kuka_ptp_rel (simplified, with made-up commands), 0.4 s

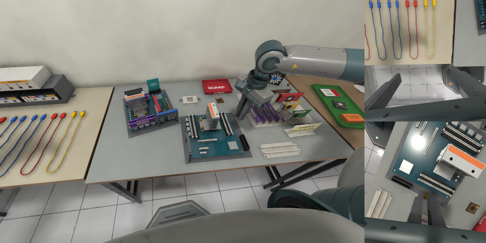R joints 96 67 -96 130 -88 89 -41, 455 -335 109, 0 0 -100, 97 23 0, 11. L joints -3 116 15 113 -61 90 -151, 426 491 307, 0 0 -100, 3 -100 0, 128. Torso joints 622. Base. Head -12 52. Camera 127 -15 560, 61 -12 -79, -20 -98 0

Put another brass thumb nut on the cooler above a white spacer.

R: PTP_REL {A1 -4.29, A2 -4.92, A3 -0.90, A4 -0.50, A5 -4.38, A6 -2.51, A7 1.66}
R: GRIP(0.4)
L: PTP_REL {A1 0.20, A2 -0.07, A3 -0.06, A4 0.12, A5 -0.02, A6 0.07, A7 0.08}
